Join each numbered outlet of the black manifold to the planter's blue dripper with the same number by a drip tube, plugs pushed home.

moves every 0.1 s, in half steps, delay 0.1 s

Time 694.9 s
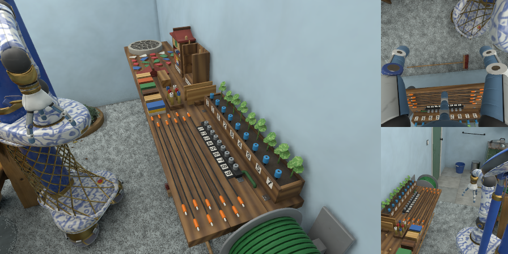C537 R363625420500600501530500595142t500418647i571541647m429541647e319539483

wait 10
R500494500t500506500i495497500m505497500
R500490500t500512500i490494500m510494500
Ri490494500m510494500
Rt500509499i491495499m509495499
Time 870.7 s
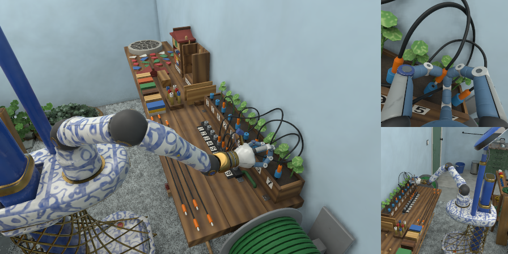C537 R568649408594503533533495406006t500487631i508508632m497508632e456589366

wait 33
R500500500503500499500
R496504498509500500500
R495508497513500500500
R496508498512500499500
R503508499
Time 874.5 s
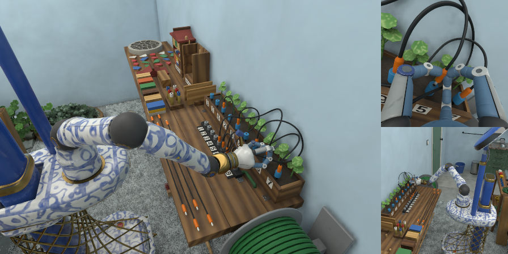C537 R568649407595501533533501405006t500487631i508508632m497508632e456591365

R504508500
R502508501
R500508500
R500512500
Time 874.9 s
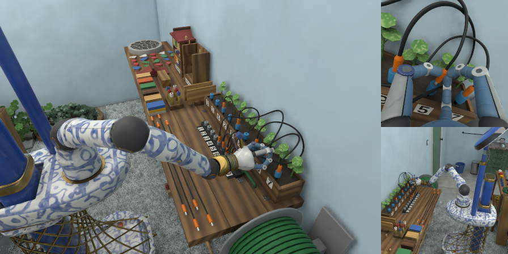C537 R568651407594500533533503406006t500487631i508508632m497508632e457593364

R500512500
hold
hold
R500512500m523480467
R500518500
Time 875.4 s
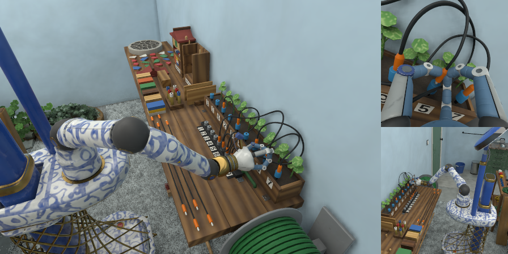C537 R568651407594500533533503406006t500487631i508508632m497508632e457593364

R500520500
R502520501
R502524501i472481466
R500528500
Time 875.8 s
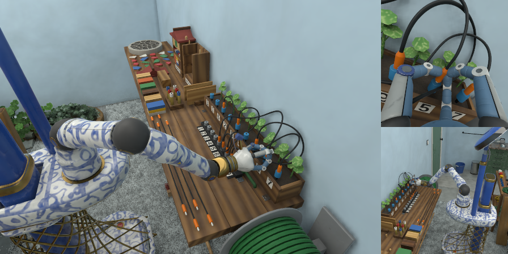C537 R568652407594499533533503406006t500487631i508508632m498508632e458594364

R500530500
R502532501
R502532501
hold
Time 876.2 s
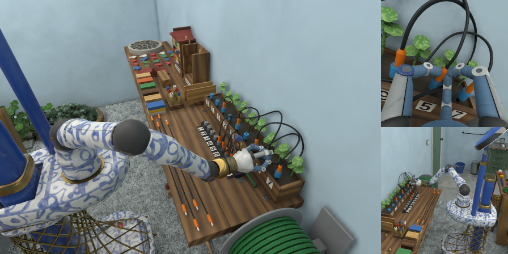C537 R568654407594499533533503406006t500487631i509508632m498508632e458596364

Rt500525480m522480466
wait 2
R503512499
R503502499
R503500499
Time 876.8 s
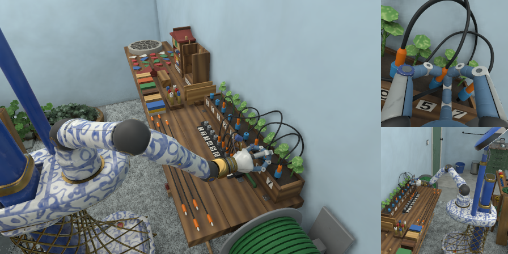C537 R568654407594500533533502406006t500487631i509508632m498508632e458595364

hold
hold
R504498500
R504496500
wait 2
Rt500522483i475483470m521483470
R503498499t500510492i487490486m509491486
Rt500495500i505500498m491502498
Rt500489501i513504500m483506500
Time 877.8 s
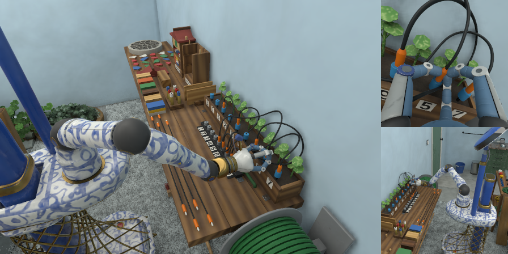C537 R568653407594500533533503406006t500487631i508508632m497508632e457594364

Rt500488503i515505501m482507502
Rt500491502i513505502m483505503
Rt500498500i505503501m485503502
R500506500t500501500i500501501m487502502
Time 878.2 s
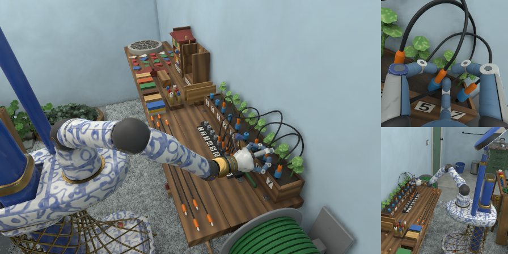C537 R568652407595500533533502406030t500475633i521512632m484513631e457594364

R490506497i498500500m487501502
R477502491t500501500m488500502
R460490485m490499502
R445474480
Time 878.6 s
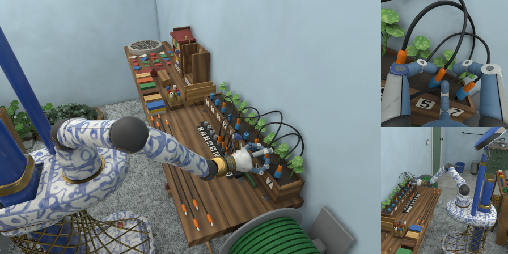C537 R566652406595501533533502405035t500476633i521512633m475514632e456592363

R435444478m504499500
R433420477m508499500
R433406477497502501500m509499499
R431404478490506502500
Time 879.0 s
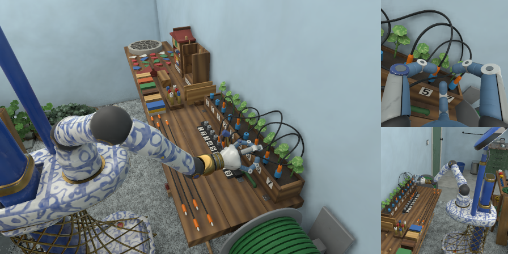C537 R553642402595500532532503405036t500476632i521512633m473513633e446580360

R431426478473512505500
R433450479458520509500
R435472473450522512500
R435486464447520512500t500501500i498498500m502499500
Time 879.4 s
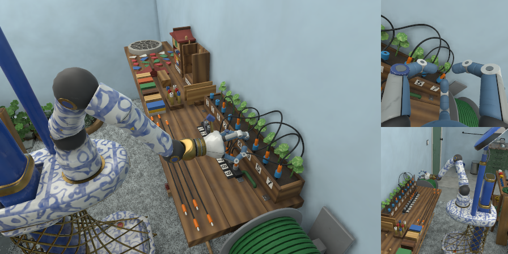C537 R539627397597509523524487404032t500476632i521512633m479512632e430558369

R442496454446514516500t500504500i497498500m504498500
R451504450445512522500i497498500
R459510447447508528500t500502499i496498498m503498498
R466514446450506531500t500508495i488493492m511493492
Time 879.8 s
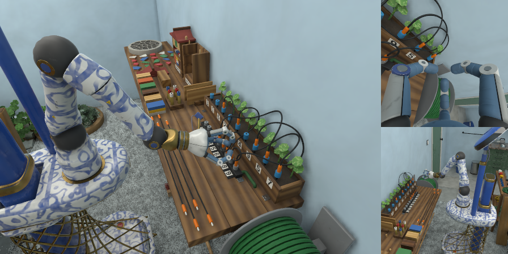C537 R526627387597526506518453414026t500479633i519511633m482511632e417546383

R470516446450504534500t500500499i498499499m502499499
R474518448451502537500t500505497i493496496m508496496
R475520450453498537500t500497503i506503505m495503505
R479522452456494537500
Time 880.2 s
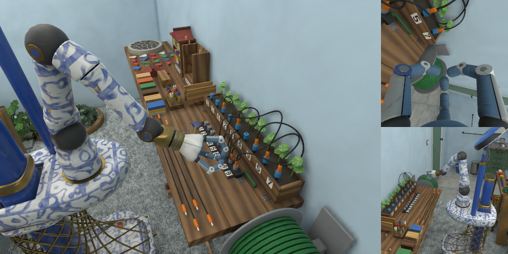C537 R520631376588547490530430435015t500482630i512507629m488507629e410542391

R480528453456490537500i506503504
R481536456457484539500
R481544460462478542500i501501500
R484548464467474542500
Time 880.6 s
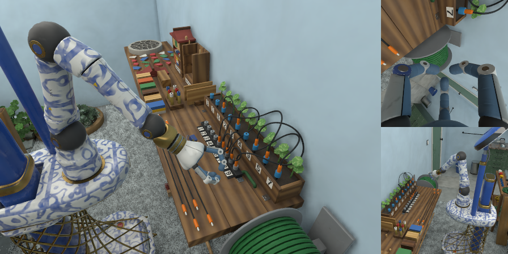C537 R515638366574563479554424462022t500481632i517509633m484510633e412542394

R488554470473470542500
R492556479479466543500
R494554484488464543500
R496552489494464546500
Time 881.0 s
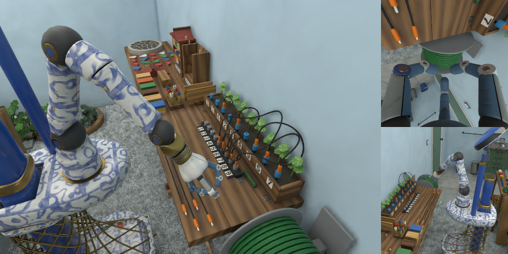C537 R512649360557579479580440491023t500480633i517510633m483510633e419545392

R500552496498464546500e553532463
R503552499502466547500
R502550501503468548500
R500548500503472548500
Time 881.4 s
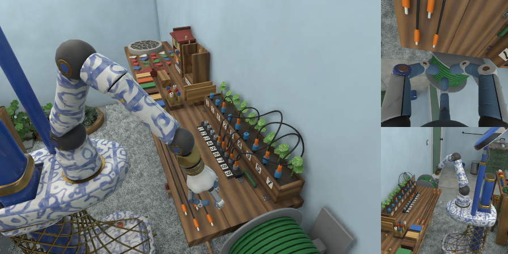C537 R511661359532594489594470516023t500480633i517510633m483510633e430552384

R499548502502478541500
R501548503503484530500
R500544500501492516500
R500534500
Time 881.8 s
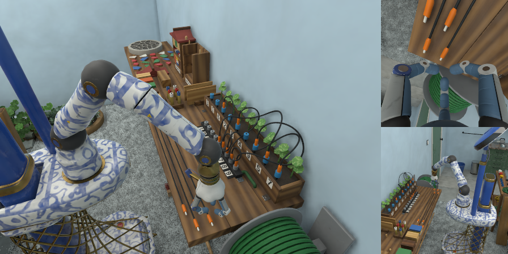C537 R510671359504600495595497532023t500480633i517510633m483510633e443563380

R500518500
R500506500500500500500
R500500500
hold
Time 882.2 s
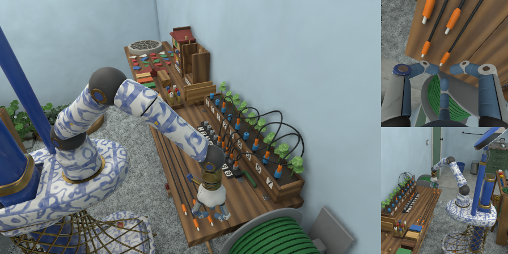C537 R510676359502600495594500533023t500480633i517510633m483510633e446566379

R499502502
R498514508499500502500
R496530513498498504500
R498542514498498504500
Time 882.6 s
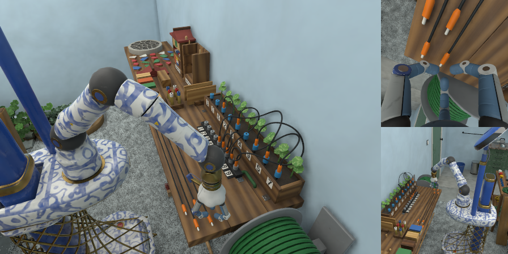C537 R510677359501600495594500533023t500480633i517510633m483510633e446566379

R497546512498498504500
R498538508
R498526504
R498512499
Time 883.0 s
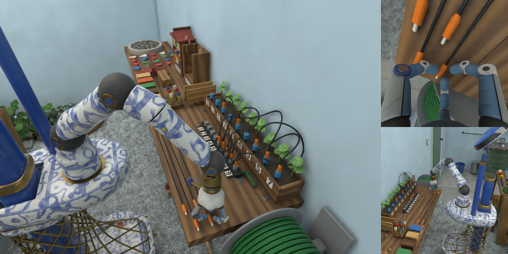C537 R509686362499600494594503534023t500480633i517510633m483510633e450570380

hold
R500500500
hold
R500500500
R500502500
hold
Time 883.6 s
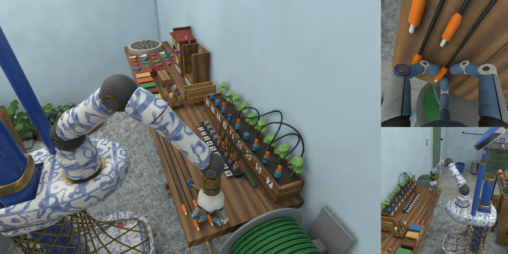C537 R509687362499600494594503534023t500480633i517510633m483510633e451571380

R500502500
R500502500t500503500i498499500m503498500
Rt500505500i496497500m505497500
Rt500505500
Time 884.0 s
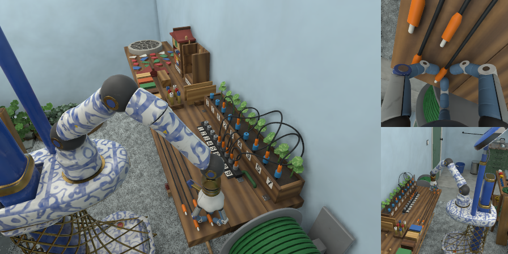C537 R509688362499600494594503534022t500481633i517510632m484510633e451571380

Rt500499500i496498500m500500499
Ri496498500m499500499
R500502500t500501499i498499499m503498498
Rt500505498i497498497m506496497
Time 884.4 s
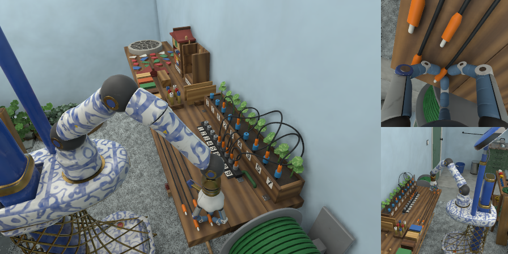C537 R509688362499600494594503534017t500482633i513508633m486509633e451571380

Rt500507497i495497496m508495496
Ri495497496m507495496
R500502500t500506497
Ri495496497
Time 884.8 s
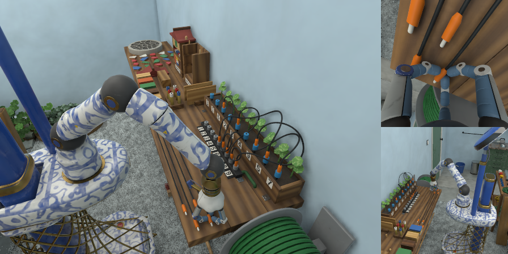C537 R509688362499600494594503534011t500484632i511507631m490507631e451571380

R500502500
Rm505495497
hold
hold
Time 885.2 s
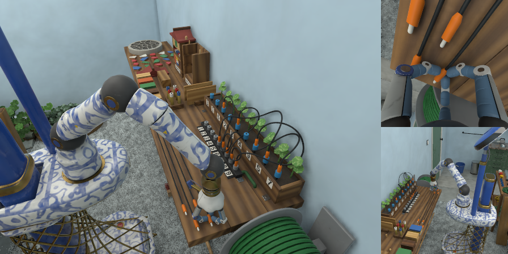C537 R509688362499600494594503534010t500484632i510507631m491507631e451571380

hold
R502490501t500512493i488492491m511491490
R504474502498504499500t500520486i479487480m520486479
R506460501496518494500t500525480i475484471m525483470
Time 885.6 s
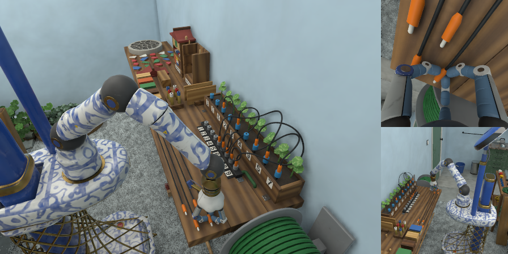C537 R509688362499600494594503534009t500484632i509507631m493507631e451571380

R505454503492534489500t500524481i476484473m523483472
R506454505491548487500t500520486i480485479m518484479
R510454507492554485500t500519487i481486481m517485481
R511456510496556485500t500521484i478484476m519483476
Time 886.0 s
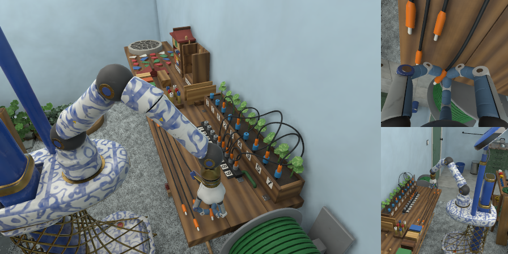C537 R511679362504599489599498513006t500486631i508508630m496508630e448565386

R514456513500554482500t500524481i476483472m522482472
R515460516505552480500t500524480i475482470m523481470
R517462519509552477500
R518466522512550475500t500524480
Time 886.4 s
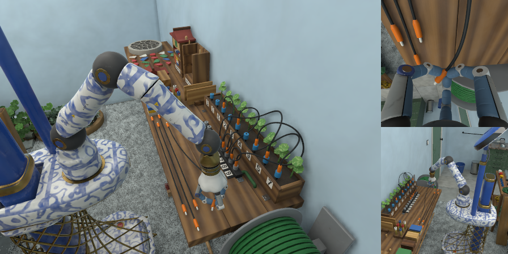C537 R514670365511598485595485473006t500487631i508508630m496508630e444560393

R519470525514546471500
R519474525516544468500t500523481i475483472m522482472
R519478529518542467500t500520485i478485478m518483478
R518482533520540463500t500519487i480486481m516484481
